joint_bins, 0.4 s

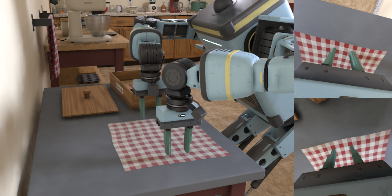R joints 128 -7 -99 81 -84 80 -6, 449 124 35, -1 1 -100, -100 -6 1, 44. L joints 131 76 -104 121 -92 83 -42, 428 371 30, -1 0 -100, 100 5 -1, 44. Torso joints 290. Base. Camera 651 1035 416, -19 -92 -33, -98 20 0

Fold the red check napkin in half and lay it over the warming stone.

122 127 123 125 124 124 129 102 121 127 125 126 122 120 128 101 128 128 128 128
